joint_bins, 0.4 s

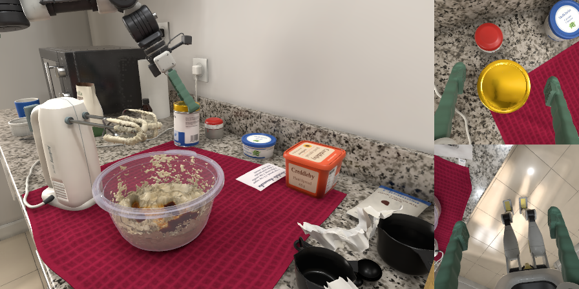R joints 164 -4 -106 97 -63 46 -165, 430 46 332, 0 0 -100, 0 -100 0, 124. L joints -46 74 80 86 -70 -3 -91, 393 831 131, 45 12 -88, 34 -94 5, 123. Torso joints 486. Camera 541 8 327, -7 93 -37, 100 7 -1

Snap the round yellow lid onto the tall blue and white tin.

128 129 128 129 128 128 128 255 134 127 151 135 99 123 133 254 128
